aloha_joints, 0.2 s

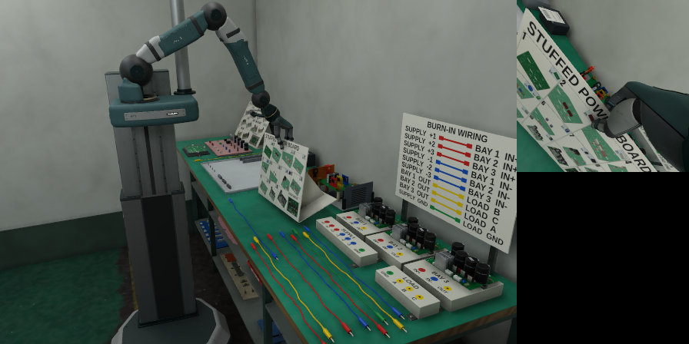R joints -93 52 104 -12 -14, 21 569 1083, 15 -1 -99, -25 97 -5, 0, tips 17 38 124, 23 51 125, 6 49 125. Torso joints 946. Base. Camera 1537 37 1527, -91 25 -33, 27 96 -3
[-1.629, 0.913, 1.822, -0.206, -0.247, 0.00, 0.017, 0.038, 0.124, 0.023, 0.051, 0.125, 0.006, 0.049, 0.125, 0.946, 0.000, 0.000, 0.000]

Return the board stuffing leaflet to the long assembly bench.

[-1.630, 0.911, 1.824, -0.206, -0.248, 0.00, 0.020, 0.062, 0.113, 0.020, 0.037, 0.118, 0.005, 0.038, 0.119, 0.947, 0.000, 0.000, 0.000]
